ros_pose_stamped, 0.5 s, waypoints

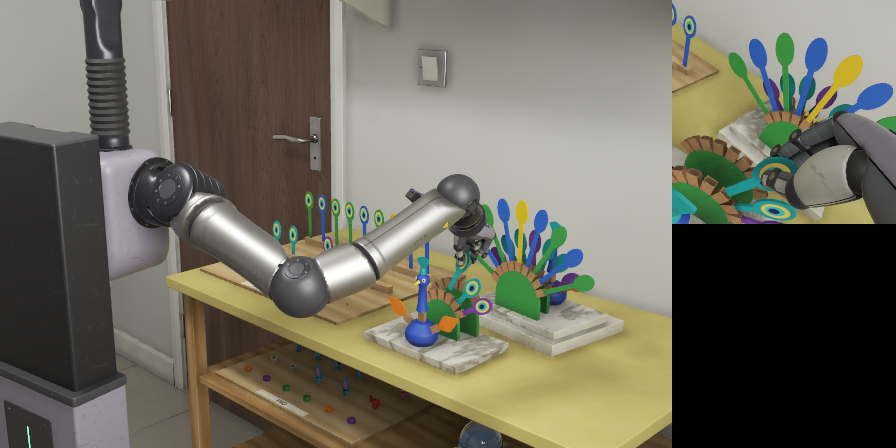R 405 -493 171, 15 34 -93, 98 -19 9, 0, tips 14 36 104, 20 45 105, 5 43 105, -8 36 46. Base. Camera -918 -1206 660, 77 58 -27, 60 -80 -1
pose: {position: {x: 0.4052, y: -0.4930, z: 0.1711}, orientation: {x: -0.752, y: -0.631, z: -0.169, w: 0.083}}
gripper: {position: 0.0000}
thumb: {thumb_x: 0.0138, thumb_y: 0.0356, thumb_z: 0.1036}
index: {index_x: 0.0200, index_y: 0.0454, index_z: 0.1052}
middle: {middle_x: 0.0051, middle_y: 0.0428, middle_z: 0.1051}
ring: {ring_x: -0.0082, ring_y: 0.0361, ring_z: 0.0465}
base: {forward: 0.0000, left: 0.0000, turn_left: 0.000}

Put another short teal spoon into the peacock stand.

pose: {position: {x: 0.4059, y: -0.4906, z: 0.1634}, orientation: {x: -0.696, y: -0.694, z: -0.181, w: 0.035}}
gripper: {position: 0.0003}
thumb: {thumb_x: 0.0138, thumb_y: 0.0686, thumb_z: 0.0825}
index: {index_x: 0.0150, index_y: 0.0252, index_z: 0.0941}
middle: {middle_x: 0.0031, middle_y: 0.0250, middle_z: 0.0925}
ring: {ring_x: -0.0082, ring_y: 0.0356, ring_z: 0.0468}
